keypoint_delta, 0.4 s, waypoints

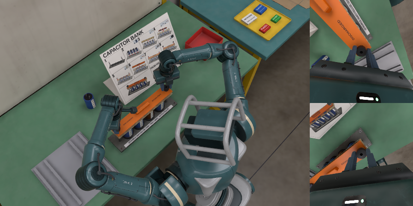R 35 1252 856, 0 100 0, 94 0 34, 28. L -185 1253 640, 0 100 -1, -8 -1 -100, 29. Base. Camera 1394, -1 85 52, 100 1 0

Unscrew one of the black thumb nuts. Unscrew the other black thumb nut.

R498500500544500497463500503 L500500502516500533477500462 B500500500
